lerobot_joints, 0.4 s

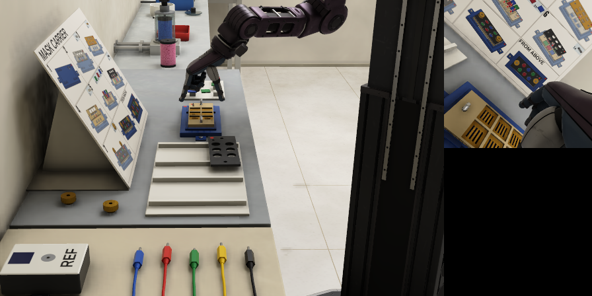R joints -35 17 24 126 4 -67 40, 257 -372 65, 0 0 -100, 71 -70 0, 59, tips 12 -9 104, 14 86 105, 5 38 70, -8 34 55, -18 33 50. Torso joints 834. Base. Camera 1250 627 522, -67 -63 -38, -69 73 1
{"j1.pos": -35.2, "j2.pos": 16.8, "j3.pos": 23.6, "j4.pos": 126.0, "j5.pos": 3.7, "j6.pos": -67.0, "j7.pos": 40.0, "grip.pos": 73, "thumb_x.pos": 12.3, "thumb_y.pos": -9.4, "thumb_z.pos": 103.5, "index_x.pos": 13.5, "index_y.pos": 85.8, "index_z.pos": 104.9, "middle_x.pos": 4.9, "middle_y.pos": 38.2, "middle_z.pos": 70.2, "ring_x.pos": -8.4, "ring_y.pos": 34.0, "ring_z.pos": 55.3, "little_x.pos": -18.2, "little_y.pos": 32.9, "little_z.pos": 49.5, "t1.pos": 833.7, "forward.pos": 0.0, "left.pos": 0.0, "turn_left.pos": 0.0}

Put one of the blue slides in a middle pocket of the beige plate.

{"j1.pos": -35.7, "j2.pos": 17.1, "j3.pos": 24.1, "j4.pos": 125.9, "j5.pos": 4.3, "j6.pos": -66.5, "j7.pos": 39.9, "grip.pos": 73, "thumb_x.pos": 12.4, "thumb_y.pos": -6.4, "thumb_z.pos": 103.8, "index_x.pos": 12.6, "index_y.pos": 83.6, "index_z.pos": 103.3, "middle_x.pos": 5.1, "middle_y.pos": 36.6, "middle_z.pos": 62.1, "ring_x.pos": -8.4, "ring_y.pos": 34.1, "ring_z.pos": 54.6, "little_x.pos": -18.0, "little_y.pos": 32.9, "little_z.pos": 49.6, "t1.pos": 833.7, "forward.pos": -0.1, "left.pos": -0.1, "turn_left.pos": 0.0}
